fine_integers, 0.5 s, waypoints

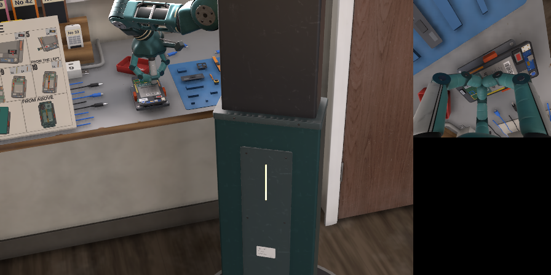R 217 406 37, 0 0 -100, -86 52 0, 2, tips 0 -9 137, 8 5 137, -8 5 136. Base. Camera -1395 -237 979, 80 24 -55, 26 -96 -5
21750,40611,3706,-15435,27352,0,208,0,-947,13670,798,461,13660,-808,466,13644,0,0,0

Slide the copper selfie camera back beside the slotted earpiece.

21386,40480,3018,-15446,27378,6,0,0,-574,13442,396,159,13353,-414,270,13248,5,-1,-3
